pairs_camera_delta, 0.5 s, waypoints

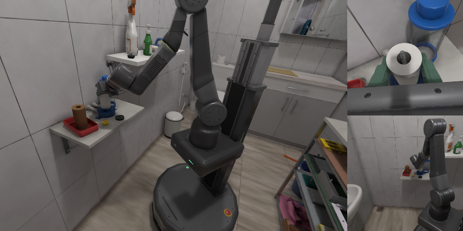R -337 -112 797, -63 18 76, 71 -27 65, 46. Base. Camera 443, 11 -87 -49

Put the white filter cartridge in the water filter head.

position x=+0 y=+2 z=+2 rotation rx=+0.1 ry=+0.0 rz=+0.0 grip=+22 | base forward=+0 left=+0 turn_left=+0.0
